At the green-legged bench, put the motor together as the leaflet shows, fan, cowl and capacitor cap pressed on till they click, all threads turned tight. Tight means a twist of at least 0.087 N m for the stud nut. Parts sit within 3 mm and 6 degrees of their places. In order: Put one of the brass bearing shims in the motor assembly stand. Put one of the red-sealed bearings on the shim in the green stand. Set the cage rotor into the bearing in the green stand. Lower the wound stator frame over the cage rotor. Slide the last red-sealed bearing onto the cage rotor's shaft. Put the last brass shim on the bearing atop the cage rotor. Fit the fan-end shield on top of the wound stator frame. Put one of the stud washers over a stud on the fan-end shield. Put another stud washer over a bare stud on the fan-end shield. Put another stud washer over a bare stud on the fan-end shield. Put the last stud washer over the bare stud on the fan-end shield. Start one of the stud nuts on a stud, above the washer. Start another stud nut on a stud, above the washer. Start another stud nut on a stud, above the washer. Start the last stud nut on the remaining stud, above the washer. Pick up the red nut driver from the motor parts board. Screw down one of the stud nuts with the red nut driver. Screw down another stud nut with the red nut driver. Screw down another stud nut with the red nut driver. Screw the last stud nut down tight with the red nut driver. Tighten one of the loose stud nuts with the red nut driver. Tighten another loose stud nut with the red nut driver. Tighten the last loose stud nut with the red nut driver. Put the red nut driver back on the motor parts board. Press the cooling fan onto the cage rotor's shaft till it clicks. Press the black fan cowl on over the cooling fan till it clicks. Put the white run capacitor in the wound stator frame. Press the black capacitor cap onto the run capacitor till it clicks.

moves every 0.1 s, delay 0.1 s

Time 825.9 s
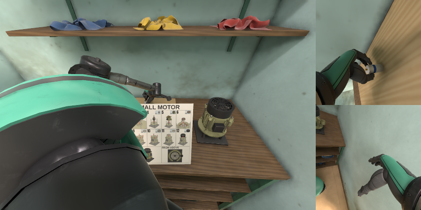C539 R609523184500600500576500565096t515488623i521606624m504606625r487607622l472604602e565535116 L482626416450586502495500400026t515476625i524434626m506434625r490460566l479461560e448538344 E557539

Lt500496499i500504499m500501499
Lt501489497i499507498m500503498r500500498l500500498
Lt501481495i499509497m500505497r500500497l500500497
Lt501481495i498509497m499507497l501500497
Li498510497r500500497l501500497
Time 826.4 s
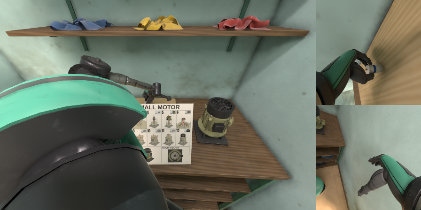C539 R609523184500600500576500565096t515488623i521606624m504606625r487607622l472604602e565535116 L482626416450586502495500400024t515475624i524435626m507436625r491460565l479461558e448538344 E557539

Lt502483496r499500497
Li499510497l500500497
Lr500500497
L500496500
L501490500r500499497l500499498
L504482498
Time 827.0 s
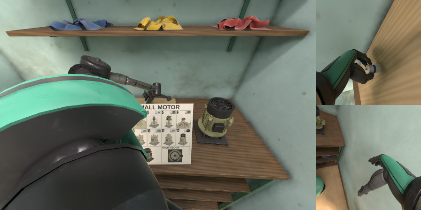C539 R609523184500600500576500565096t515488623i521606624m504606625r487607622l472604602e565535116 L482625416449586502495500400023t515474624i524435626m506436625r490460560l479461554e448538344 E557539

L510474495500501500500
L520470490500502500500r500499498l500499499
L532469484500504500500
L542470480500505500500
L546471478500505500500
